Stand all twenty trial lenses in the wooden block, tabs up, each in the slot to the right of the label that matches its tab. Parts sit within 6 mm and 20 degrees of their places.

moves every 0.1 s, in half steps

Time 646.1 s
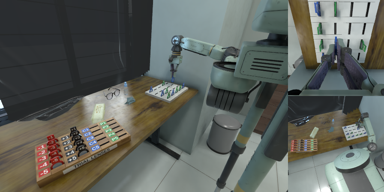C526 R556576497500600501422500562003e620532435

R427490421498502501500
R427498421498504501500
R427500421498504501500
R428502423498506501500
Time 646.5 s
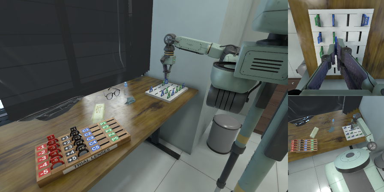C526 R540574480500600501423500564003e617530435

R427502421498506501500
R426500419498506501500
R427500421500506500500
R426500419500506500500
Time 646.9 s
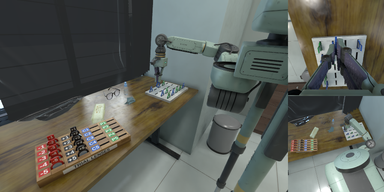C526 R524574462500600501426500568003e610527438

R430500422498508501500
R428500423498508501500
R427500421498506501500
R428502423498506501500
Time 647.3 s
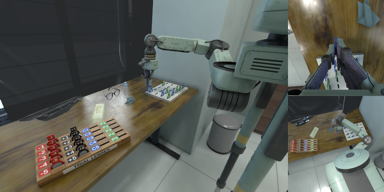C526 R508574445500600500430500572003e598523441

R428500423498508501500
R426500419500508500500
R426500419500506500500
R427500421501506502500
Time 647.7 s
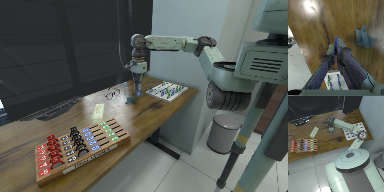C526 R492574427501600500434500575003e580519443

R428500423499506503500
R430500422498504501500e413496494
R428500423500504500500e403520497
R427500421e402522490
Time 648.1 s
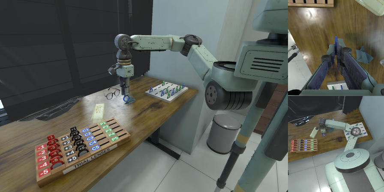C526 R476574410501600500437500578003e560519441

R427500421499502503500
R427500421
R427500421
R428502423
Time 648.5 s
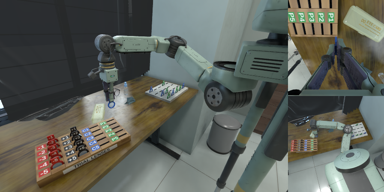C526 R460574392500600500438500578003e539519435

R431502425
R440504434
R449508446
R464512462
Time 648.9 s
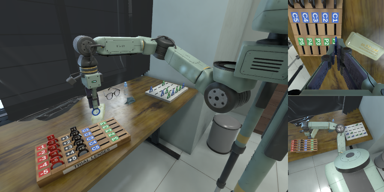C526 R446575378500600500438500578003e523520425

R479514477500500500500
R491508491
hold
R500500500
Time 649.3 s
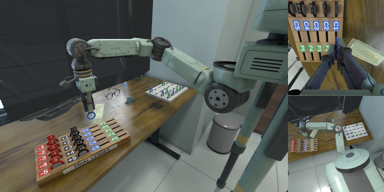C526 R443577375500600500438500578003e520521423

hold
R500504500
R501520502
R501540502
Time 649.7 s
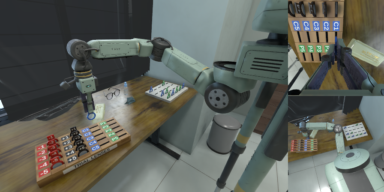C526 R443578375500600500438500578003e520522423

R500548500
R500544500
R500538500
R502532499
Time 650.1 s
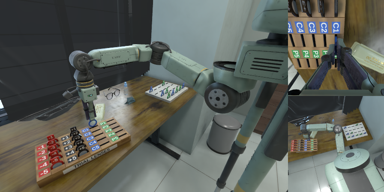C526 R443589375500600500438500578003e519526424

R500524500
R500516500500500500512
R500510500
hold
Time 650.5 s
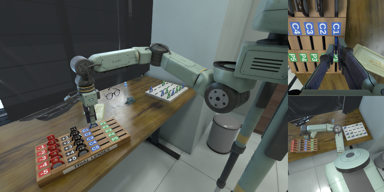C526 R443593375500600500438500578011e519528424

hold
R500500500
hold
hold
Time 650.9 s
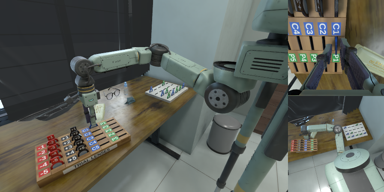C526 R443593375500600500438500578018e519528424

hold
hold
hold
hold
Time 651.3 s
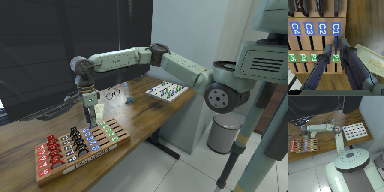C526 R443593375500600500438500578018e519528424

hold
R501496502
R504478507
R511460517
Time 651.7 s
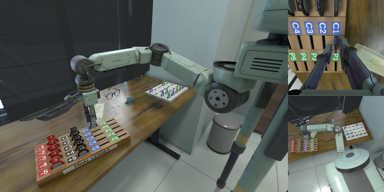C526 R444592375500600500438500578018e519527425

R530460545
R547470572
R557484592499498498500
R560494593499496498500
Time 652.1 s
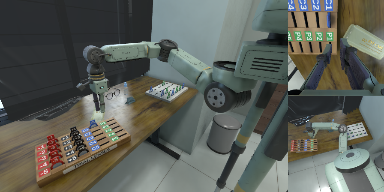C526 R453584390500600500437500578018e532524433

R560500593500494500500
R560500593500494500500
R561500594500492500500
R560500593500490500500
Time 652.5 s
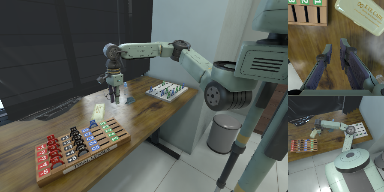C526 R466584410499600500434500575018e552525441

R557500592501490497500
R557500592501492497500
R560500593502492499500
R560500593500490500500
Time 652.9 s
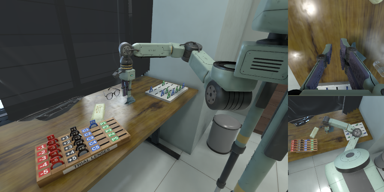C526 R480584431500600500429500570018e569527445

R559500591500490500500
R561502594502492499500
R559500595502492499500
R557500592500494500500
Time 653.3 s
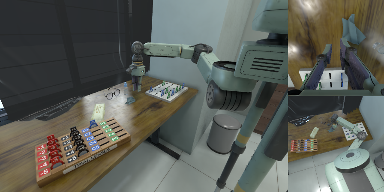C526 R493584452500600500424500565018e583530446

R557500592500496500500
R560500593502496499500
R560502593
R558506589
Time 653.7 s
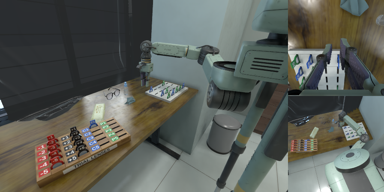C526 R506584472500600500422500563018e592532445

R552512581
R541518564
R526522541
R514522522
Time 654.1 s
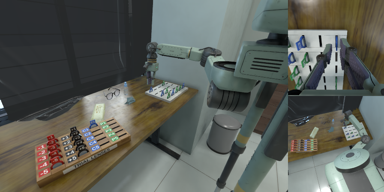C526 R515588486500600500422500563018e595534445

R505514509
hold
hold
R497514499
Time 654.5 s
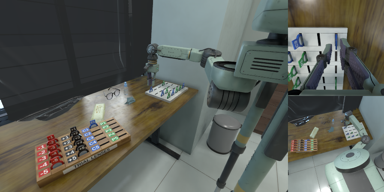C526 R516590487500600500422500563018e596535445

R498526501
R500526500
R500520500500500500482
R500514500
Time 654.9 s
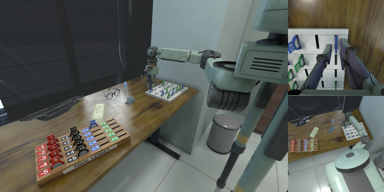C526 R516595487500600500422500563018e596538445

R500510500
hold
hold
hold
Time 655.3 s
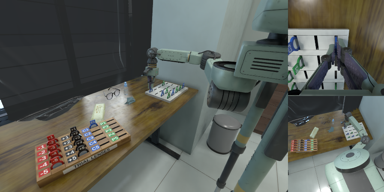C526 R516596487500600500422500563003e596538445

hold
hold
R500476500
R499448498
